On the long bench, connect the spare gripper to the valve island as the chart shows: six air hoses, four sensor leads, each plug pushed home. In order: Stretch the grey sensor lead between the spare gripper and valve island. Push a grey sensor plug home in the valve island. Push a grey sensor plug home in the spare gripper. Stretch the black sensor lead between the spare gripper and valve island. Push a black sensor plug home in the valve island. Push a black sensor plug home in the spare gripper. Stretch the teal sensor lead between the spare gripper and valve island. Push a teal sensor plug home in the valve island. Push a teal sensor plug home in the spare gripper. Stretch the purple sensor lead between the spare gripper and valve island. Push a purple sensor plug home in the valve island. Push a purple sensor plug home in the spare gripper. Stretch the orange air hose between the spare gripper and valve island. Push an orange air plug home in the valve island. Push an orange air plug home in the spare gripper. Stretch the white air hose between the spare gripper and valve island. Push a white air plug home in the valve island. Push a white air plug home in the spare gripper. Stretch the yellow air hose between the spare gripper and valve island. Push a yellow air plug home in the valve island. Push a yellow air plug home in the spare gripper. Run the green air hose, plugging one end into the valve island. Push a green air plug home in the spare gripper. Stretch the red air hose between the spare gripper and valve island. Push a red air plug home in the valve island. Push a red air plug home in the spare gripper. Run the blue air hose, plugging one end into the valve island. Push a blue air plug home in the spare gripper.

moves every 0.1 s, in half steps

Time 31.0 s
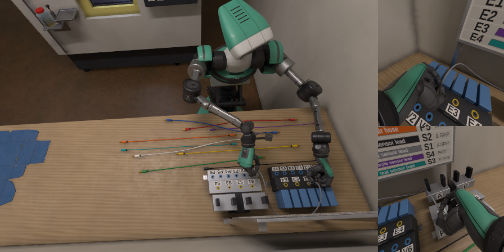C564 R572717292554574461441500419000t518538607i520552608m506546562r490543556l478542551e497688387 L634728279452571448426500567005t518468606i518438607m507458570r490460563l479461557e661714402

R494498492497508499500 Lt499506500i499495501m499499504r500500502l500500502
R492498491499506498500 Lt500500499i500501500r500500501l500499501
R494498492498506496500 Li500502500m500500501
R492500491498506496500
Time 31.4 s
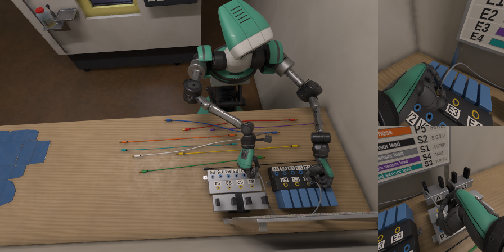C564 R571716290553573457437500422000t518538607i520552608m506546562r490543556l478542551e497688387 L634728279452571448426500567013t518473607i517434608m506457574r490460566l478461559e661714402

R493500490497508497500 L502498504t500499500
R493502488 L509486511
R495502487497506499500 L516472522
R496504484 L515466530502504499500
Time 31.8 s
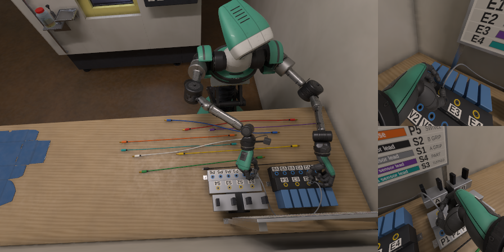C564 R569717287553571454434500425000t518538607i520552608m506546562r490543556l478542551e498689387 L636726281452571448426500567011t518472607i517434608m506457574r490460566l478461560e663714404

R498506479499504498500 L507466536503506497500
R499508472 L490470543505512496500
R499510468 L477474547507516495500
R501510467 L466480554508520492500
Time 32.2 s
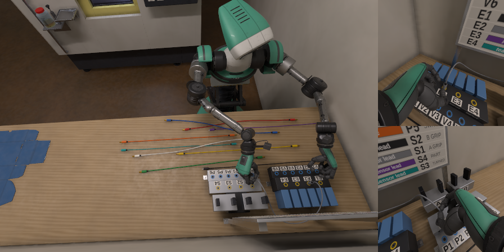C564 R569718281552571453433500426000t518538607i520552608m506546562r490543556l478542551e503691386 L635720290451573453431500573011t518472607i517434608m506457574r490460566l478461560e669712408

R501510467t502513492i502488492 L462482553508522492500e520490517
R500506478t502515490i502486490 L472488536507516495500e514490512
Rt502513492i502488492
R500500500i502489493
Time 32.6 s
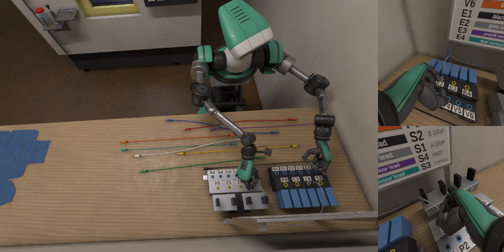C564 R569720277552571453433500426000t517538607i519552608m506546562r490543556l478542551e508693385 L629717297449577461439500579011t518472607i517434608m506457574r490460566l478461560e672711410

Rt501512493
hold
hold
hold
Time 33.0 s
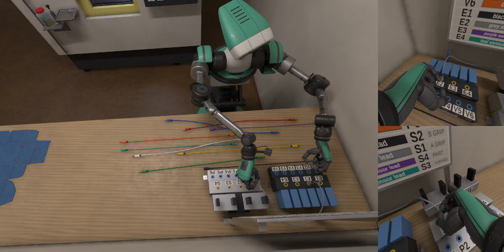C564 R569719277552571452433500426000t518538607i520552608m506546562r490543556l478542551e508693385 L630717297449577461439500579011t518472607i517434608m506457574r490460566l478461560e672711410

R505506502
R509514505
R508518503
R503516501
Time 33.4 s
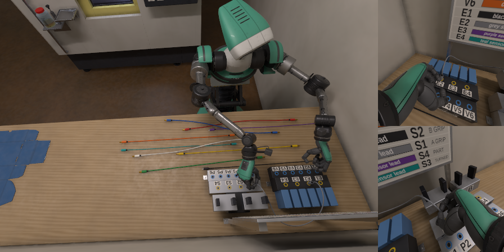C564 R571722277552571452433500426000t518538607i520552608m506546562r490543556l478542551e508694385 L630717297449577461439500579011t518472607i517434608m506457574r490460566l478461560e672711410

R500510500
hold
Rt502514491i502487491
Rt502517489i503485489
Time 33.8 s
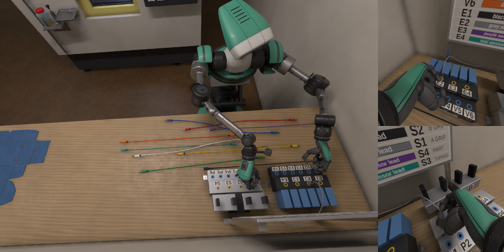C564 R571723277552571452433500426000t518538607i519552608m506546562r490543556l478542551e508694385 L629717297449577461439500579011t518472607i517434608m506457574r490460566l478461560e672711410

Rt502519488i503484488
R497504499t503521485i504481485
R497510497500502500500t504523483i505480483
R497516497i505480484
R499522498
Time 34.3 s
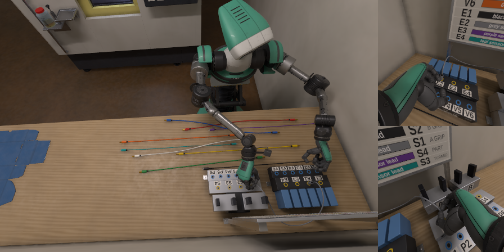C564 R570723277552570452432500427000t517538607i519552608m506546562r490543556l478542551e508695385 L629717297449577461439500579011t518472607i517434608m506457574r490460566l478461560e672711410

R501526497
R501530497
R502532495
R502536495
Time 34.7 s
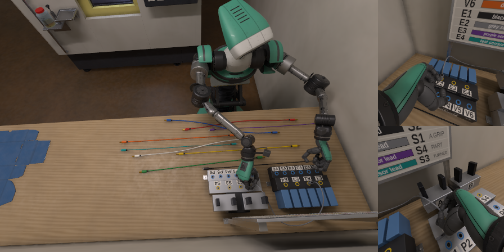C564 R570726277552570451432500427000t518538606i519552607m506546562r490543556l478542551e508696384 L629717298449577461439500579011t518472607i517434608m506457574r490460566l478461560e672711410

R502532495
Rt503522485
L498502496500500500500
Ri504480486
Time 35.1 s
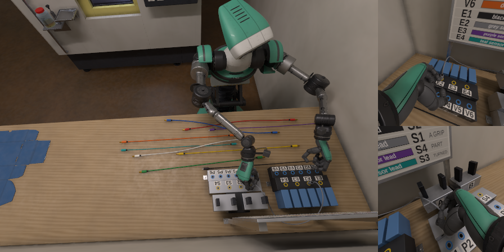C564 R570726277552570451432499427000t518538605i519552606m506546562r490543556l478542551e508696384 L629717298449577461439500579011t518472607i517434608m506457574r490460566l478461560e672711410

L500502496
hold
hold
hold
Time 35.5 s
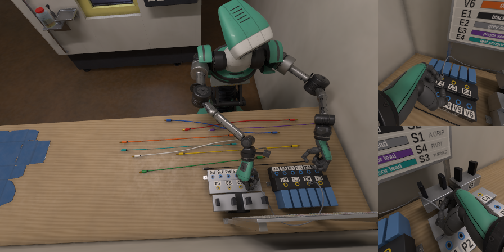C564 R570726277552570451432500427000t518538605i520552606m506546562r490543556l478542551e508696384 L629717298449577461439500579011t518472607i517434608m506457574r490460566l478461560e672711410

R499518498 L509504516502494499500
R499506498t503522486m500499500 L518504536504490498500
R500504500t502515491i502488492m500499503r500499502l500499501 L525506548506488498500
R500504500t500501498i499502498m500499506r500498506l501498505 L525504548506488498500
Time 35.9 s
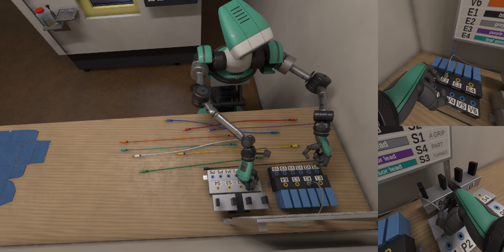C564 R570725277552570452432500427000t518538606i520552607m506545563r490542556l478541551e508696384 L633717304452578459435499576011t518472607i517434608m506457574r490460566l478461560e676711414

Rt500491501i498513501m500498509r500497507 L524506546506486498500
Rt500489502i498514501m500499508r500499507l500499504 L524508542507486495500
Rt499488503i498513502 L525510537507486495500
R496496502t499496500i499504500r500500502l500500502 L523510534507486497500
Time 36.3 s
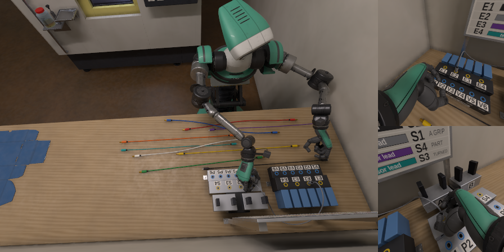C564 R570726276552571452432500427011t518528608i517566608m506543573r490540564l478539556e508696384 L638719312459581458427499569011t518472607i517434608m506457574r490460566l478461560e681711420

R489486511t500500499m500500502r500500502 L523512529506486498500
R481474521m500500501l501500502 L526514526507486497500t500498500i500503500
R468466537501502502500i500499500 L526518521507484497500t500496500i501505500
R461468556503504501500l500500502 L526520515507482497500t500496500e506494508
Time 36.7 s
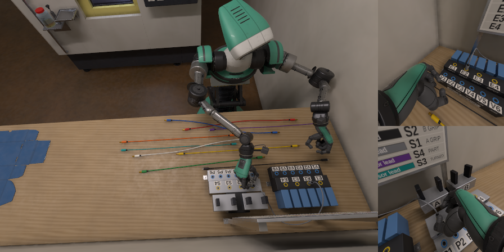C564 R567722281551571452432500427012t517528607i517566608m506543574r490540566l479539558e501693385 L644722318464583457420497560009t518470607i518436608m506457574r490460566l478461560e683711423

R455476578505508502500l500500501 L526522511507482495500t500497500i501505500
R452488597509512505500e421468529 L527520508507482495500t500498500i500505500
R448496607511514506500e422468536 L528522503507482495500t500498500i500505500
R447500610511516506500 L527524497507482495500t500498500i500505500
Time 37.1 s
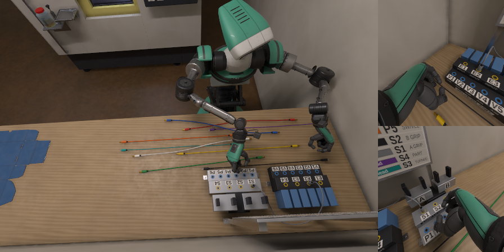C564 R557719299546574451426501432011t518528607i517566608m506543574r490540566l478539559e485686391 L650726319473586457413497550002t518466607i518442608m506457574r490460566l478461560e683710424

R443510600514518507500 L527528493508482494500t500497500i501505500
R442518588515520509500t500502500i500497500 L528530488509480496500t500497500i501505500
R437530572517522510500t500505500i501495500 L530532483507480497500t500497500
R434542561519526509500i501495500 L530534479507478495500t500497500
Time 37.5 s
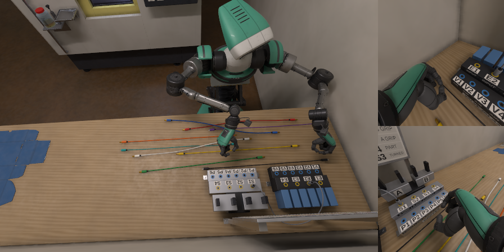C564 R544722317535580452417502444009t518530607i518564608m506543574r490540566l478539559e474684397 L656733317481589459407497537000t518463607i519448608m507457574r490460566l478461560e680711420

R427554544522532510500i501495500 L531534476508478494500t500496500i500501500
R423566528523536514500i500495500 L529536472508478494500t500495500
R419576513526538515500t500501500i500495500 L531536470507478495500t500500499
R423578502526536515500t500502500i500495500 L529534472507480495500t500498498i500504498m500500498r500500499l501500499
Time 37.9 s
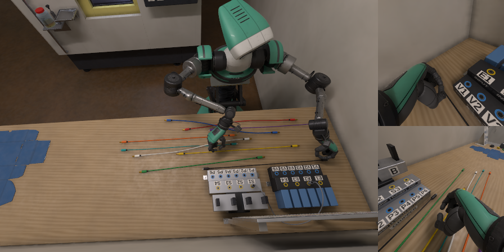C564 R528735324518589458406502465002t518533607i518557608m506543574r490540566l478539559e472687398 L662740311490592462403499523000t518460607i519448608m507457574r490460566l478461560e675713414

R450552500517524510500t500503500i501495500 L519522483505486496500t500498498m500500497r500500497l500500497
R478522500t500504500i501495500 L506508493t501494496i501506496m500500497
Lt500497499i500502499m500500497r500500497l501500497
R501498502t500503500 Lm500500497r500500497l501499498
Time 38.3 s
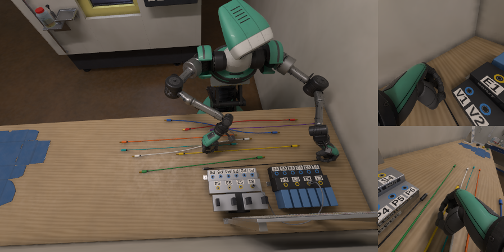C564 R521742324510593464403500475000t518537607i519552608m506543574r490540566l478539559e472689397 L665743309494593463401500516000t517460606i519450607m507457571r490460563l479461557e672713411

Rt500504500 Lm500500497r500499498l500499498
L500500500t501498499
Rt500502499i500499499
Rt500502498i500497498m500500499r500500498l500500499 L499498498
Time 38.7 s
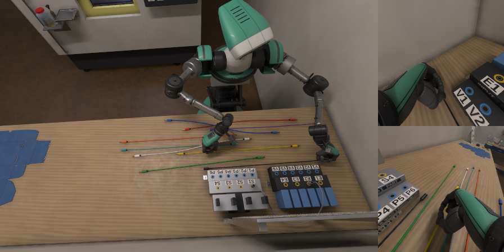C564 R521742324509593464403500475000t517540607i519552609m506543574r490540566l478539559e473689396 L665743309494593463401500517000t518461607i519449608m507457568r490459561l478460555e672713411

Rm500500497r500500497l500500498
Rm500500497r500500497l501500497 Li501501498
Rm500500497r500500497
Rm500500497r500501498l500501498 Li501501499
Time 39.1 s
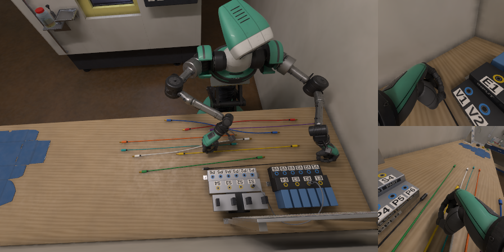C564 R521742324509593464403500475000t517540606i519551608m507543571r490540563l479539557e473689396 L665743309494593463401500517000t518460606i520449607m507457568r490459561l478460555e672713411

R501510502500502500500r500501498e506496498 L501506502
R503528501 L501514502t500499499
R506542499 L498522501i500502499
R506546499 L497524499
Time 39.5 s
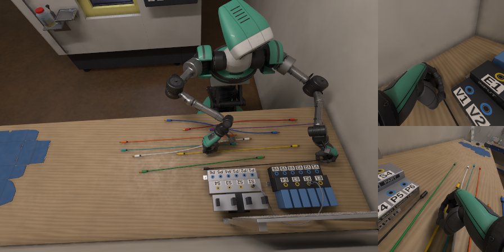C564 R522747324509593464403500476000t517540606i519551608m507543569r490541561l478540555e474690396 L665745309494593463401500517000t518461606i520449607m507457568r490459561l478460555e672714411

R505540507 L496526500
R503528518 L498524501
R502502519 L499524503
R500468504t500506497i501494496 L499524503t500498499
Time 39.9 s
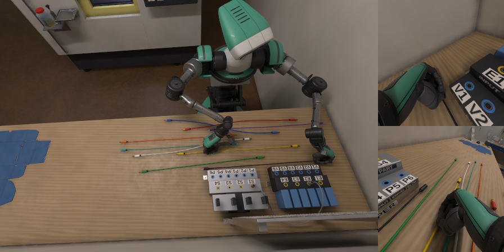C564 R523752326509593464403500476000t518540606i519551608m507543569r490541561l478540555e474692395 L664751309494593463401500517000t518461606i520449607m507457568r490459561l478460555e672717411

R501458476t502514492i503487491m500500499l501500499 L498520505
R502470443t504520486i505481485m500501498r500501498l501500498 L498516510
R504490422t504521485m500500497r500500497l500501498 L500510515e512498512
R504502418t504520485i505482485m500500497r500501497l500501498 L500508520t501495497i501505497
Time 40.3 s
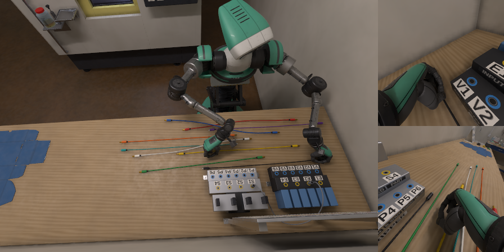C564 R523746317509593464403500476000t517540606i519550607m507544567r490541559l479541554e478691393 L664753311494593463401501517000t517461606i520449607m507457568r490459561l478460555e673717413

R503516436t503517488i504486488m500500497r500501497l500501498 L499508522t502486492i502513492
R501530462t502512492i503490492m500500497l500501498 L498506525t503480486i503518485m500499498r500499498l501500499
R501534493t501507495i501494495m500500497r500501498l500501498 L498502527t503479486i503518486l500499498
R500526515t501502498i501499499m500500497r499501498l500501498 L499504529i504518485m500500497r500499497
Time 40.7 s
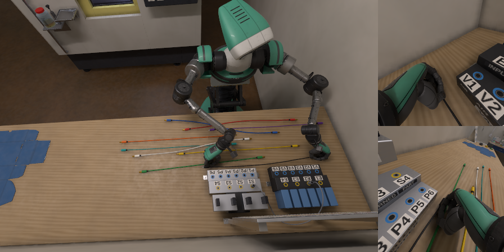C564 R523751308509593464403500476000t517540606i520550607m507544563r490542556l478542551e483694390 L663754315494593463401501517000t517459606i520450607m507456566r490459559l478459554e676717416

R498516531t500499499i500501500m500501498 L502502525t503482487i503516487m500500499r500500499l500500499
R498506542t500503498i498497498m500501502r500500501l501499501 L501498523t502492494i501506494m500500502r500500502l500500502
R499506548t501512493i501489493m500500504r500499503l501498503 L501488517t501504501i499493500m500501506r500501507l501503504
R499504548t502519488i504481486r500499502l501499502 L501472508t500509501i498488501m500500506r500501506l500501503
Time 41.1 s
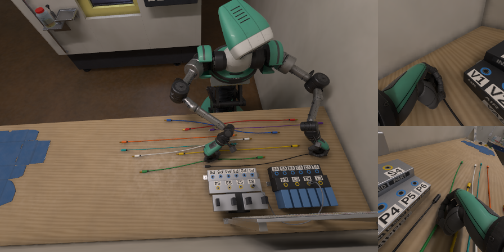C564 R523753315509593463403500476000t519541604i519551607m507545563r490542557l478542552e479694392 L664753320494593463401500517000t518459605i521449606m507456568r490459561l478460555e679717419

R498490536t502519487i505481485m500500501 L503462501500502500500m499500506r500501505
R499468513t502519487m500501499r500501499l500500499 L504464500502504499500r500500502l500500502
R501458478i505481485m500501498r500501498l500500499 L506470499503508497500t500502500m500500502
R504470442t503520487 L507474501504512494500r500500501
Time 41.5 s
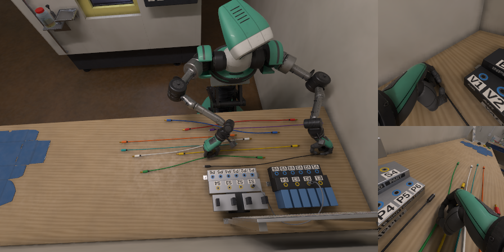C564 R523748318509593464403500476000t518541605i519550607m507545564r490543557l478541552e477692393 L664746320494593464402501520006t517468607i518438608m506456574r490460566l478461558e679715419

R503490425i505480485 L506482499508516492500l501500502
R504504422i505481485 L506488499509520492500
R500518439t503520486 L504492500509522490500
R501530467t502519487i504483486 L505494502509524490500e508488509
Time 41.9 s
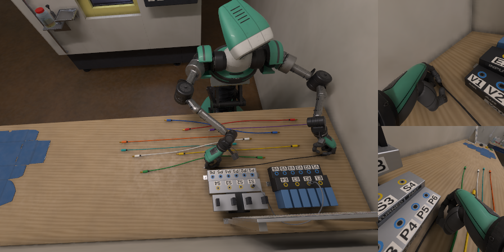C564 R524748303509593464403500476000t518541606i519550608m507545563r490543556l478541551e486694389 L666744320495595470406505532006t517468606i518438608m506456574r490460566l479461560e680714420

R498534496t502518487 L505494502511524489500
R499524518t502515490i504487489m500501498r500501498l500501498 L507494501511524489500
R498520536t501511493i503490492m500501497e476494510 L507496501511524489500
R498522546t500506495i501495495r500501498 L506498499511524489500
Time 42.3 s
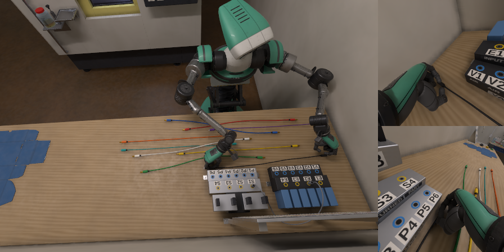C564 R524750305509592462403499476000t518541605i519550607m507546561r490543555l478542550e485694389 L667743321498597478413510549006t517468606i518438608m506456574r490460566l479461560e681712422

R498520546t500504496i501496496m500499500 L506496498511524489500
R497514543t500497499i501504499m500498504r500497503l500500503 L505496496511524489500
R494484531502498499500t499490501i499511501m499499508r500499507l501497505 L506494498511524489500
R491452519503496501500t500488502i499514502m499500509r500498508l501497509 L505492502509526490500
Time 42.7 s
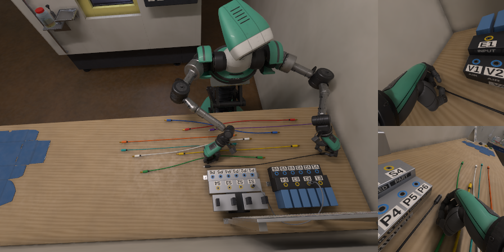C564 R523752313509593464403500475000t518538604i520555606m507544564r490541557l478541552e480693392 L668742320503599485424512564006t517468606i518438608m506456574r490460566l479461560e682711423

R489444509504490505500t499491502i498510502m500500508r500499505 L507492506509526490500
R488456503508478509500t500497501i499503501m500500506r500500502 L506496504509524490500
R487474499513468516500m500499504r500500502l500500502 L504498500511524489500
R486484497515460520500t500501500i500499500 L504498500511524489500
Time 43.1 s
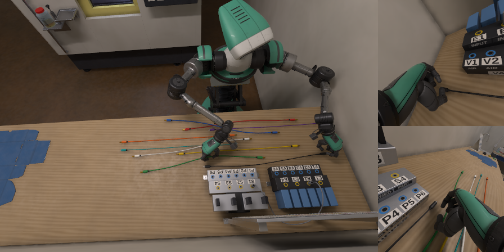C564 R520743315507595470408495462009t517530606i518564609m506544573r490541563l478539559e476689394 L670741321508599490438513577006t517468606i518438608m506456574r490460566l479461560e683711424

R489492500516454522500t500501500i500499499r500500502 L505496502511524489500
R487492501518452523500t500501500r500500502 L507494501511524489500
R487492501518454523500t500501500 L505494502509524490500e504488505
R489492500516454523500t500501500r500499501 L505496502509524490500
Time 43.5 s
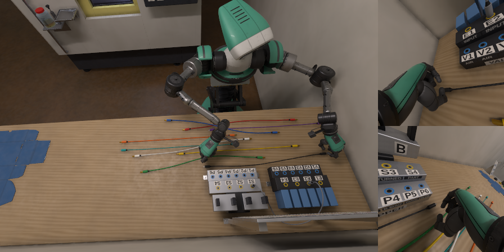C564 R518741315500599483426488433008t517531606i518563608m506543574r490541565l478539560e473687397 L671740322515599496453511587006t517468606i518438608m506456574r490460566l479461560e684709425

R489494500516454522500 L505496502511524489500
R489492500516454522500t500501500 L505496502511524489500
R487492501518454521500 L504496500511526489500
R490492502518452523500e487488514 L505494502509526490500
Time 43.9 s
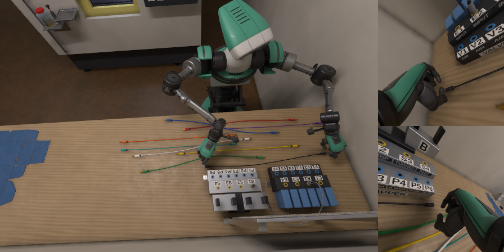C564 R515740315488599493454488412007t517532606i518563608m506543574r490540566l478539560e470686400 L673740322523597499470508595006t517468606i518438608m506456574r490460566l479461560e684708426

R488494503518452523500 L505494502509524490500
R488494503516454522500 L506496504511524489500
R488496503516454522500 L505500502511524489500
R490494502516454523500 L504496500511524489500
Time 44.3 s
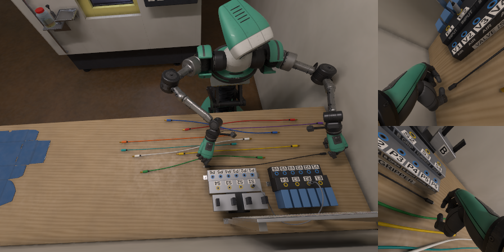C564 R512739316473596498487494401007t517532606i518563608m506543574r490540566l478539560e467685402 L674739322530595501487503599006t517468606i518438608m506456574r490460566l479461560e684707426

R492494501514464518500 L505496502507518491500
R496496502508480508500
L501498502502504499500
R501500502500500500500
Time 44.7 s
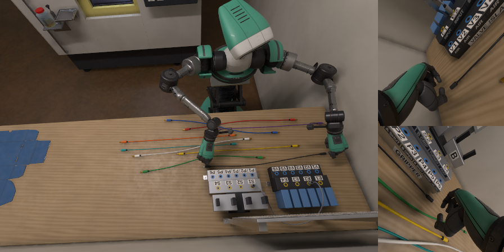C564 R511738316466594499504500400007t517532606i518563608m506543574r490540566l478539560e466684403 L675738323534594502496500600006t517468606i518438608m506456574r490460566l479461560e684707426

R500500500 L500498500500500500500
L500500500
hold
R503500497496510495500t500504500i500496500 L500500500
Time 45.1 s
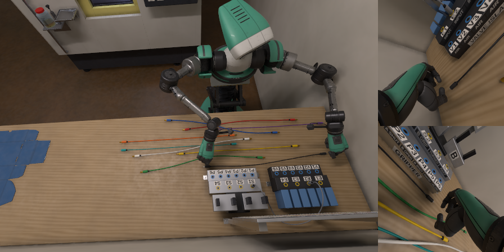C564 R511738316466594499504500400007t517532606i518563608m506543574r490540566l478539560e467684403 L675738323534594502496500600006t517468606i518438608m506456574r490460566l479461560e684707426

R509502492490526487500
R515504485485540480500 L502500499
R517504484482546479500t500502500i500496500 L503500497500498500500
R517502484482546479500
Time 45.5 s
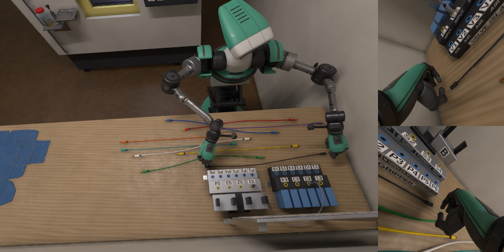C564 R514739314477597497479492402001t517536606i518559608m506543574r490540566l478539560e470685400 L675738322534594502495500600006t517468606i518438608m506456574r490460566l479461560e684707426

R515502485482546479500t500501500i500496500 L501500497
R515504485482546479500t500502500i500496500 L502500499500498500500
R515504485484546477500t500502500i500496500e527500482 L502502499
R518506486484544477500t500502500i501496500
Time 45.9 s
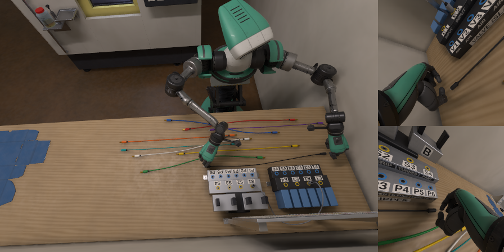C564 R518740310491599491448487416000t517538606i519555608m506543574r490540566l478539560e475686396 L676739322534594502494500600006t517468606i518438608m506456574r490460566l479461560e684707425

R518504486482546479500t500503500 L501500497
R518504486482546479500t500504500 L501498497500498500500
R518504486482546479500t500504500 L501500497
R516504487484546478500t500502498i500497498 L502500499
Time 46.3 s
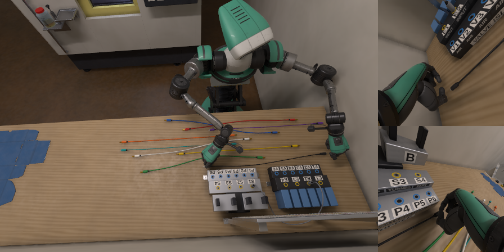C564 R522741307501598480422489438000t517541607i519553609m506543574r490540566l478539560e481688393 L676739321534594503493499600006t517468606i518438608m506456574r490460566l479461560e684707425

R518504486484546478500t501503498i501495497m500500497r500500497l501500497 L502500499
R518504486482544477500t500501499i500497498 L502500499500498500500
R518506486482544479500m500500497r500500497 L501500497
R513504490487536484500t500501499m500500497r500501498l500501498
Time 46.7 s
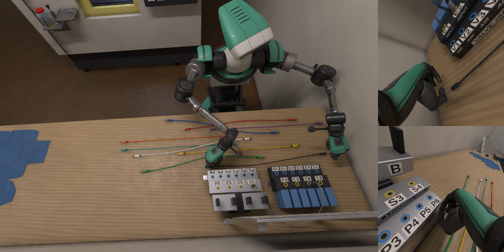C564 R526742303509594467406497467000t517541606i519552608m506543571r490540563l479539557e487690389 L676739321534594503493499600006t517468606i518438608m506456574r490460566l479461560e683707424

R507502495494520492500m500500497r500501498
hold
Rl500500499
L501500502
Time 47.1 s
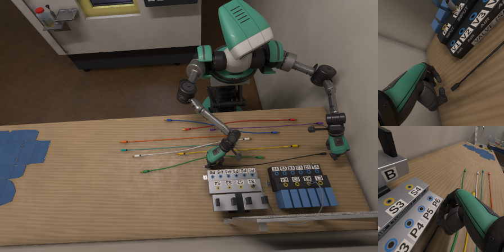C564 R526742302509593464403500476000t517540606i519552608m506543568r491541561l479540555e489691388 L676739321534594503493499600006t517468606i518438608m506456574r490460566l479461560e683707424

R501500502
hold
L501500502
hold
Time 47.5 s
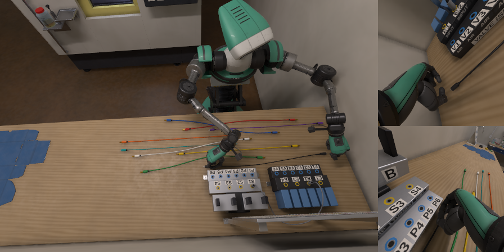C564 R527742302509593464403500476000t517540606i519552608m506543568r490541561l479540555e489691388 L676739321534594503492499600006t517468606i518438608m506456574r490460566l479461560e683707424

hold
hold
R502518499
R506536499
R508548499
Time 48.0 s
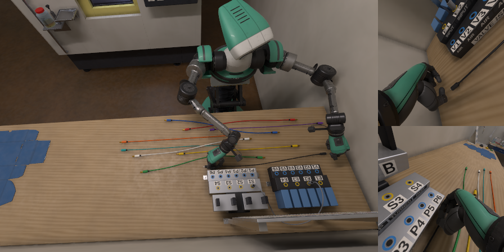C564 R527747302509593464403500476000t517540606i519552608m506543568r490541561l479540555e490693388 L676739321534594503492499600006t517468606i518438608m506456574r490460566l479461560e683707424

R507544501
R503534512
R502520525
R500508537t501505497i501495497
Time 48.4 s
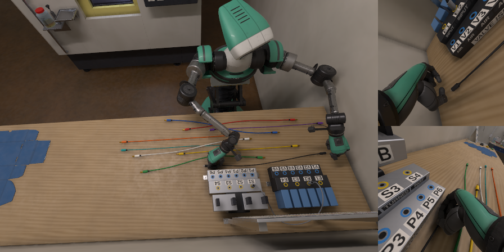C564 R528752305509593464403500476000t517540606i519552608m506543568r490541561l479540555e489695388 L676739321534594503492499600006t517468606i518438608m506456574r490460566l479461560e683707424

R499508544t502509495i502491494
R497500543499500498500t501505497i501496497m500500502r499500501l500500501
R496492541t501497500i500504499m500500504r500500502l501499502
R492468527500498500500t500492501i499509500m500500505r500500502l501498503
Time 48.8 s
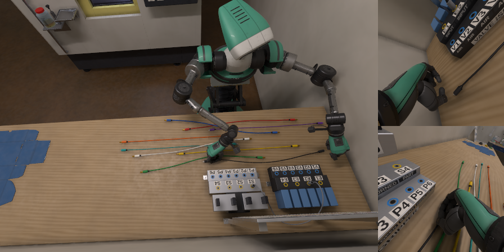C564 R528752314509593463403500475000t518540605i519553607m506543571r490541562l479539556e483694390 L676739321534594503492499600006t517468606i518438608m506456574r490460566l479461560e683708424

R488448514503494503500i499509501m500500504r500500502l501499503
R486448504508484508500r500500502l500500502
R487464501512474512500r500500502
R487478499514462518500r500500502l500500501
